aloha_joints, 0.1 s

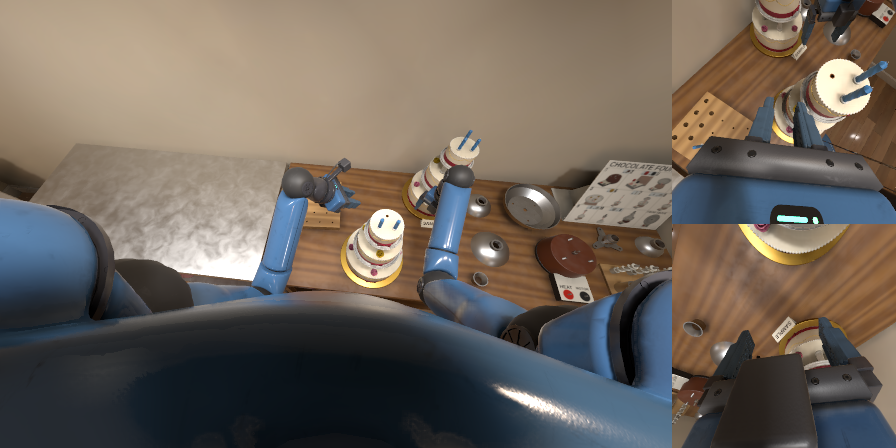R joints 11 15 93 0 -108 -150, 515 -298 236, 0 0 -100, 65 76 0, 94. L joints -16 2 127 28 -95 147, 459 -4 385, 33 -59 -74, -87 -49 0, 30. Torso joints 835. Base. Camera 91 7 979, 42 5 -90, 11 -99 0
[-0.285, 0.031, 2.224, 0.493, -1.663, 2.562, 0.31, 0.188, 0.260, 1.618, -0.001, -1.878, -2.617, 1.00, 0.835, 0.000, 0.000, 0.000]

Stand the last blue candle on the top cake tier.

[-0.211, -0.010, 2.144, 0.470, -1.545, 2.513, 0.31, 0.187, 0.260, 1.618, -0.001, -1.878, -2.616, 1.00, 0.835, 0.000, 0.000, 0.000]
